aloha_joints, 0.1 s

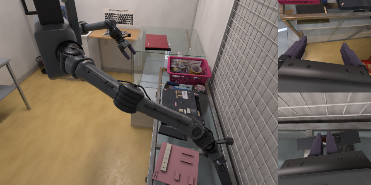R joints 78 68 -114 47 -20 9 -70, 572 -773 1004, 59 -26 -76, -41 -91 0, 14. L joints 55 58 -51 121 -63 -13 -91, 507 159 1153, 43 -51 -74, -77 -64 0, 94. Torso joints 545. Base. Camera -7 -1024 1758, 36 71 -60, 90 -43 2
[0.967, 1.020, -0.885, 2.106, -1.108, -0.223, -1.596, 1.00, 1.363, 1.189, -1.992, 0.828, -0.342, 0.152, -1.219, 0.15, 0.545, 0.000, 0.000, 0.000]

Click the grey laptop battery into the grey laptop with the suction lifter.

[0.967, 1.020, -0.885, 2.106, -1.109, -0.222, -1.595, 1.00, 1.375, 1.193, -1.994, 0.835, -0.356, 0.148, -1.227, 0.00, 0.544, 0.000, 0.000, 0.000]
